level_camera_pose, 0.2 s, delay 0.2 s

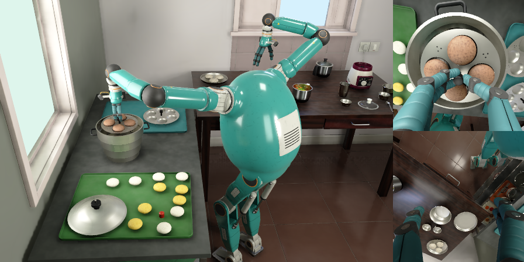R 409 715 2049, 0 100 0, -73 0 -68, 126, tips 0 -75 146, 12 74 147, -12 74 147. L -362 840 1548, 1 100 -1, -13 1 99, 6, tips 0 15 144, 12 -5 146, -12 -11 146. Base. Camera 1046, 1 51 86, 100 -2 0
R602679762500600500427500432126t500500500i500500500m500500500 L410710637501600499487501599006t500500500i500500500m500500500 B500500500

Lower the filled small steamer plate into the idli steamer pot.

L410725636500600500487500599000t500475486i500517491m500525486
